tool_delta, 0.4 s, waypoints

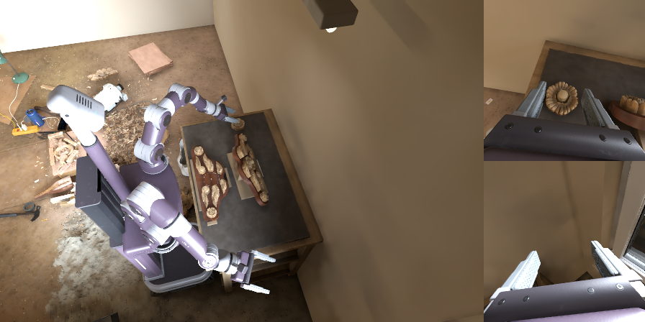R 104 1105 244, 89 41 -18, -24 11 -96, 94. L -27 1395 1212, 77 61 20, 25 0 -97, 65. Base. Camera 2302, 1 84 54, 100 -1 0

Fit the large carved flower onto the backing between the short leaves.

R500500500500500500500 L488502535500500500500 B500500500
